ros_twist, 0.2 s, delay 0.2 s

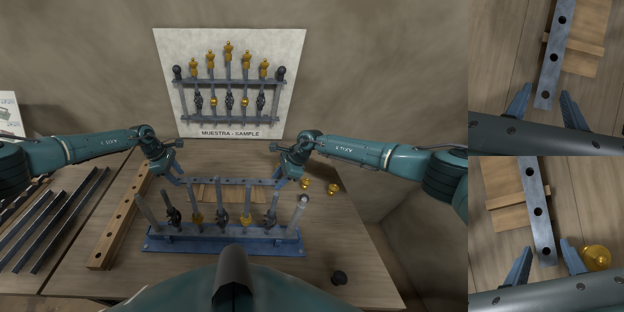R 546 -161 26, 0 34 -94, 100 -2 -1, 46. L 559 209 34, -1 -35 -94, -100 2 0, 46. Base. Head 0 43. Camera 112 0 564, 73 0 -69, 0 -100 0

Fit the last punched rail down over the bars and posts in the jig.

right_twist: {linear: {x: 0.001, y: 0.000, z: -0.002}, angular: {x: 0.00, y: 0.00, z: 0.00}}
right_gripper: {position: 0.046}
left_twist: {linear: {x: -0.001, y: -0.001, z: -0.002}, angular: {x: 0.00, y: 0.00, z: 0.00}}
left_gripper: {position: 0.046}
cmd_vel: {linear: {x: 0.000, y: 0.000}, angular: {z: 0.00}}
head: {pan: 0.00, tilt: 0.00}
